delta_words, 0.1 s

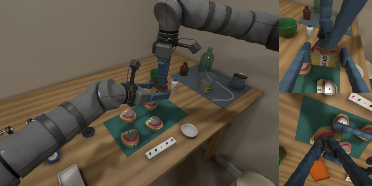R 92 316 472, 0 100 1, -41 1 -91, 12. L 77 346 457, 68 39 62, 67 0 -74, 67. Camera 508, 0 62 79, 100 0 0

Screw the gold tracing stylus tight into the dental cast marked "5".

R down 1 ccw 1 open 5 L up 1 tipaway 0 close 10
